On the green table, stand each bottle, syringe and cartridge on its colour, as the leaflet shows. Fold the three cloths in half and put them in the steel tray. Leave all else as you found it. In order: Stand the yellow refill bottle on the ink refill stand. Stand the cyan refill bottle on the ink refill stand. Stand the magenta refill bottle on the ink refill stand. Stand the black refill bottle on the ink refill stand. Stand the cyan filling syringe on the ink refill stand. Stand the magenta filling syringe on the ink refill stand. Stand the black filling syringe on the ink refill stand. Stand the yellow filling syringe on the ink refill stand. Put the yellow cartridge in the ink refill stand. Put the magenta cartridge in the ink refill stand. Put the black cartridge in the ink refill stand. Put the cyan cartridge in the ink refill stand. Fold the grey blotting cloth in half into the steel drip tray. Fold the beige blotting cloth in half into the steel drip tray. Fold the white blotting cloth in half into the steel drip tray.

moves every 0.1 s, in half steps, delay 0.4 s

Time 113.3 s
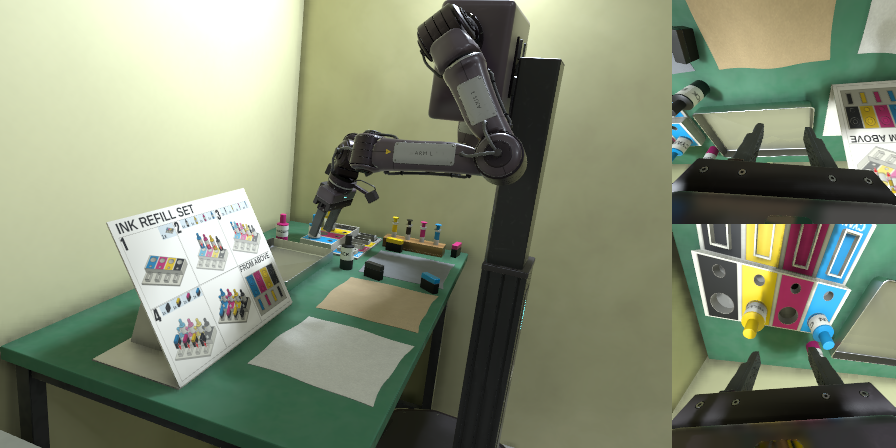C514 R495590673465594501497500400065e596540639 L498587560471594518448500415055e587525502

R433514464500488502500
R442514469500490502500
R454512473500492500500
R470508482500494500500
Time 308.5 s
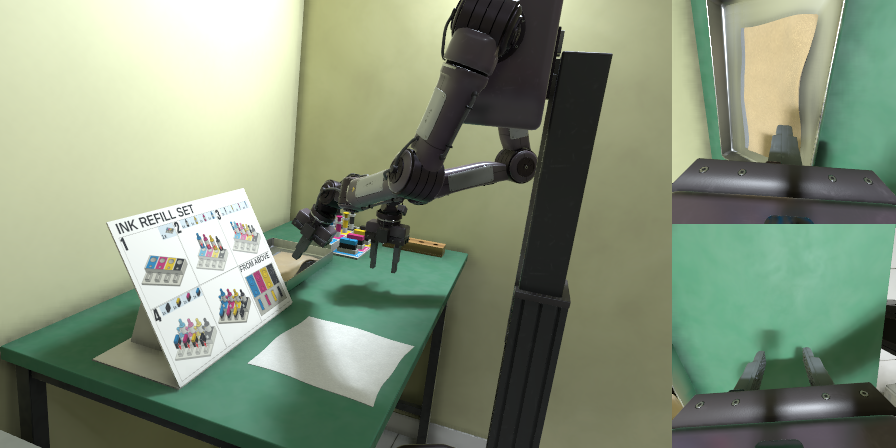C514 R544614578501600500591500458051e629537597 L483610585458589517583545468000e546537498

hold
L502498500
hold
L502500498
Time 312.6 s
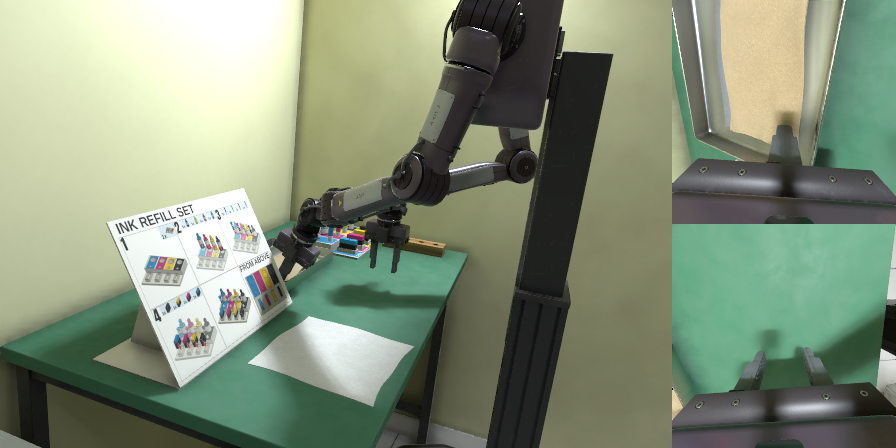C514 R544614578501600501591500458051e629537597 L474624566462591515585541467000e546538493

L503494496e493498495
L503484494e497500488
L503472496500500498500e503502488
L511460495500500496500
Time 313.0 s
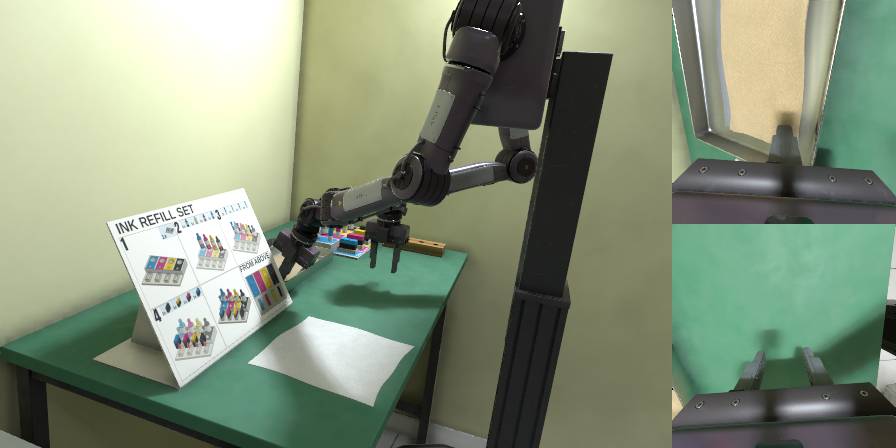C514 R544614578501600501591500458051e629537597 L474624566462591515585541467000e547538492

L517452490498500496500
L528450484495500495500
L538452477495498491500
L550462466494498485500
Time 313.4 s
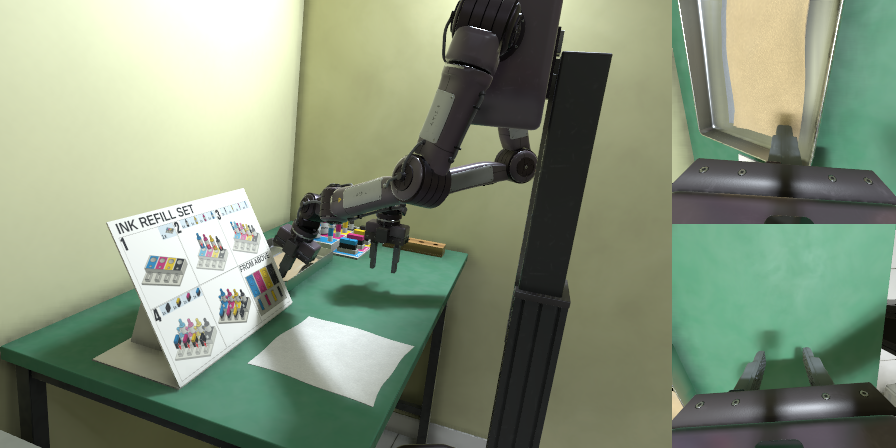C514 R543614578501600501591500458051e629537597 L475618565463592515586540467000e547538489

L563474456494500481500
L574490447492502481500
L579502440491502479500
L579512438492502481500
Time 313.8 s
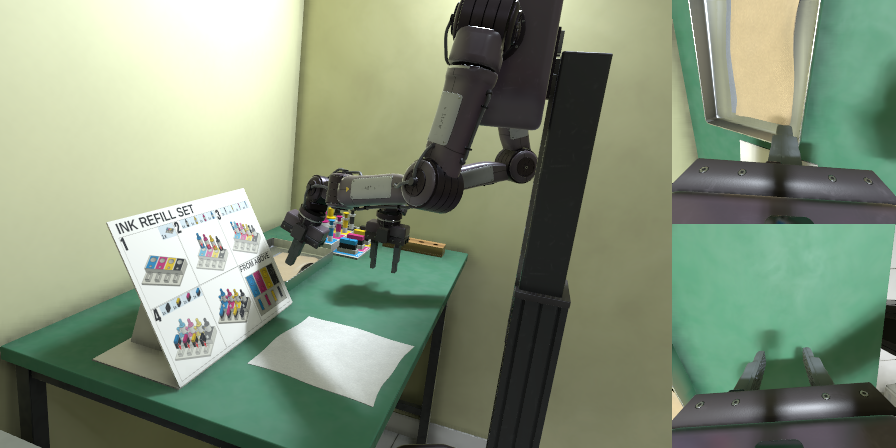C514 R544614578501600501591500458051e629537597 L485607559472595511589530466000e554539483

L577518438492502483500
L575524436492504483500
L573526437494506485500e551488472
L566522444494504487500
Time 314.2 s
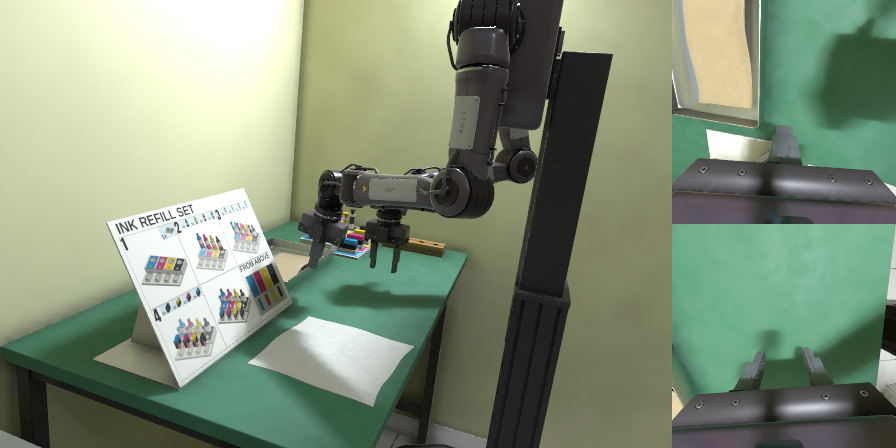C514 R544614578501600501591500458051e629537597 L500608547485599506592516463000e567540477

L552518451495504491500
L538514467497502492500
L524508481497502494500
L513502492
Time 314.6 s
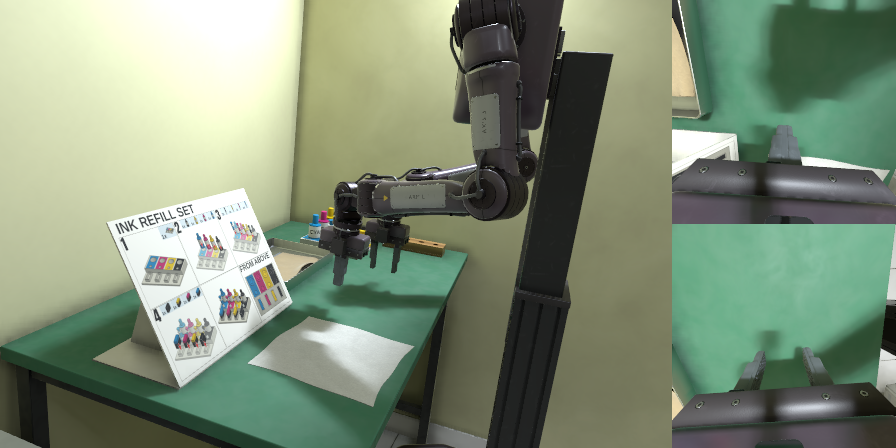C514 R544614578501600501591500458051e629537597 L515613534496600501591504460000e579537470

hold
hold
hold
L502500500
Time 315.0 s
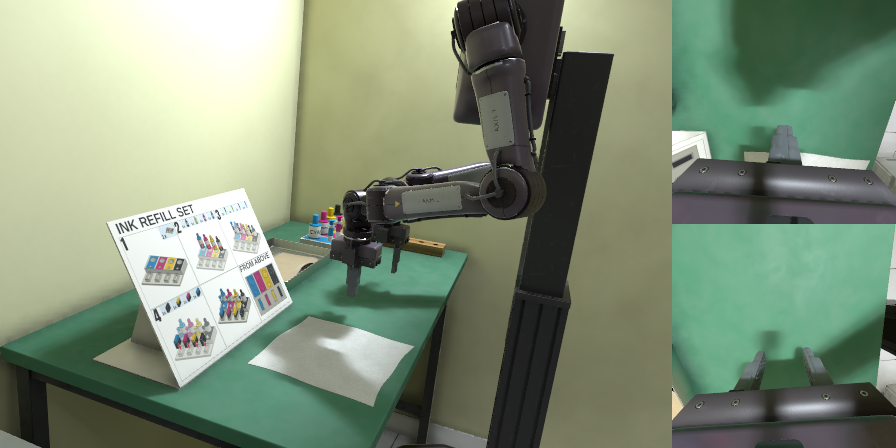C514 R544614578501600501591500458051e629537597 L521615529501600499591499458000e583536468

hold
L502502502
hold
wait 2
B500502500
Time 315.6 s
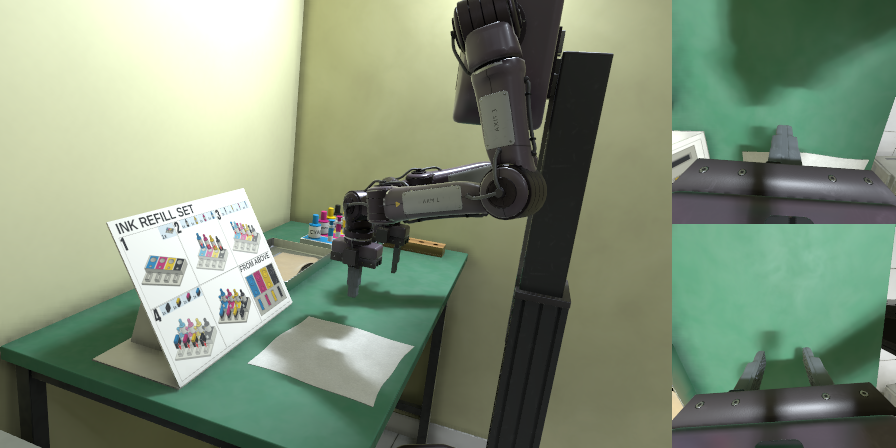C514 R544614578501600501591500458051e629537597 L521615529501600499591499458000e583536468

B499509500
B498520500
B496530501
B495539501
B495546500
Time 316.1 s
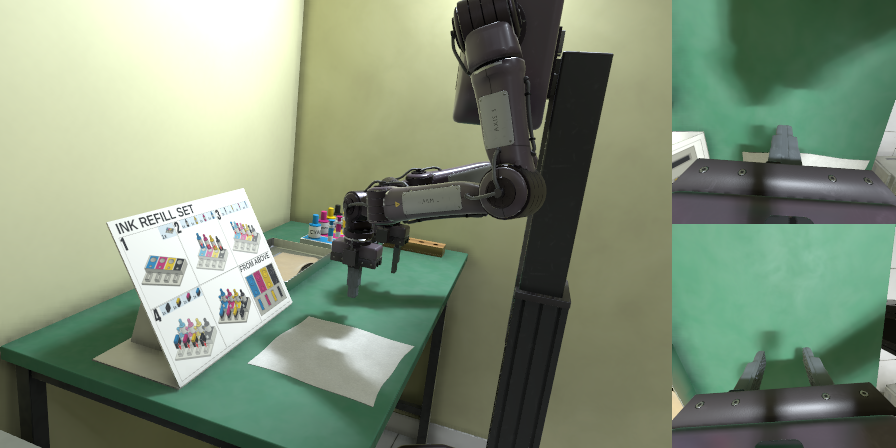C514 R543614577500600500591500458051e628537595 L521615528500600499591499458000e582536467

B494552500
B493556501
B493558501
B493559501
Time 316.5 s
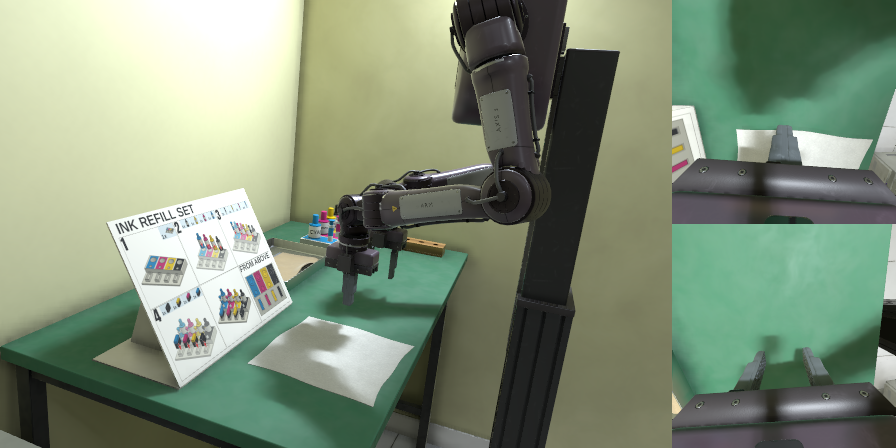C514 R539614560500600501591500458051e624537579 L517615511500600499591499458000e579536451

B493558500
B494555500
B495550501
B495544501
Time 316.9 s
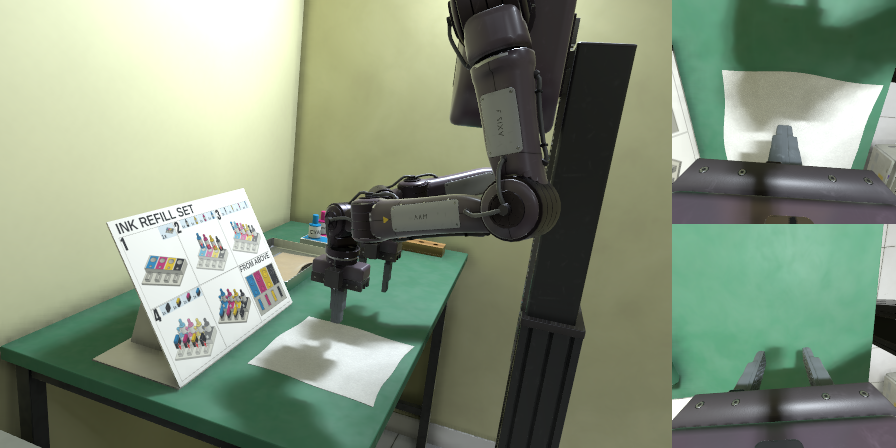C514 R532614535501600500591500458051e617537554 L510615486501600499591499459000e572536426

B495536500
B497526500
B498517500
hold
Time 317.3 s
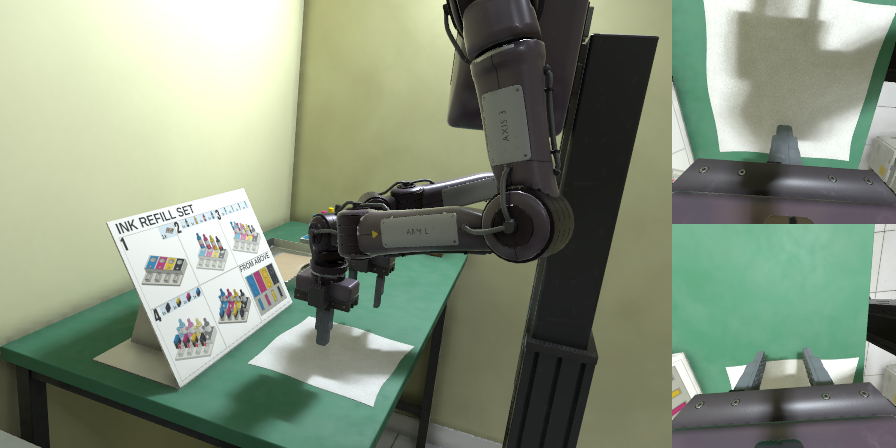C514 R526614513501600501591500458051e611537532 L504616464501600500591499459000e566536404

hold
hold
hold
hold
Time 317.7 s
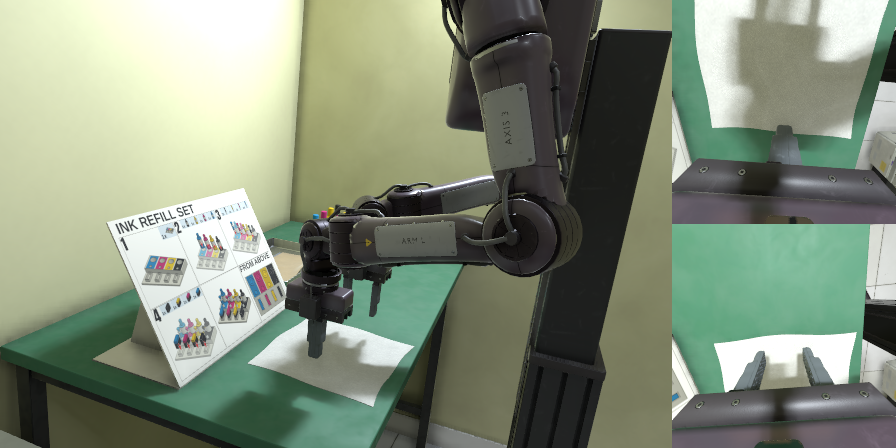C514 R524614505501600501591500458051e610537524 L502615456501600500591499459000e564536396

hold
R501500496 L500502496500500500540
R502504498 L500504498500500500540
R500508498 L500508498500500502540
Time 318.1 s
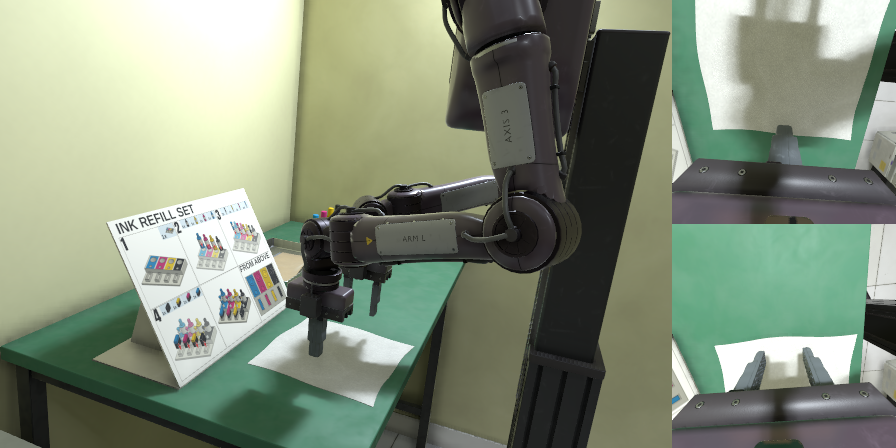C514 R525614506501600500591500458051e610537525 L503615457501600499591499459000e564536396

R500512496 L497514494502500502540
R499516492 L497518492502500500540
R499518492 L499520494500500500532
R499518494 L500522496
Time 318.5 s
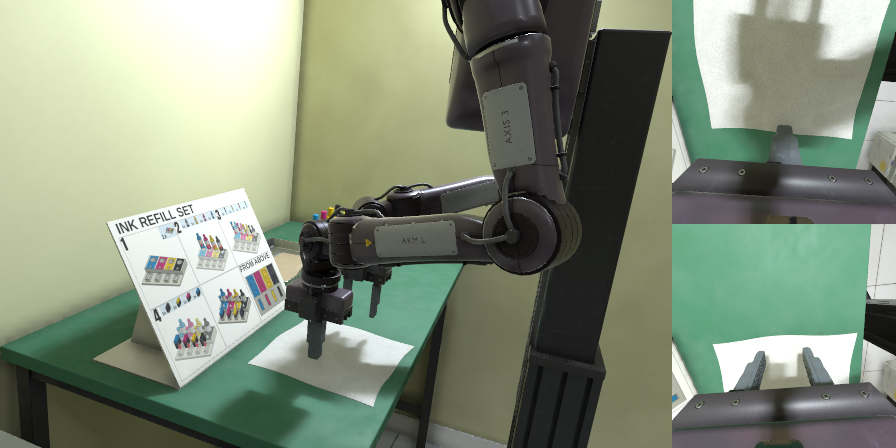C514 R524615505501600501591500458051e609537524 L502617456500600499591500459003e564536396

R500520496 L500522498
R500520498 L500518500
R502518500 L502514500
R502514500 L502510500
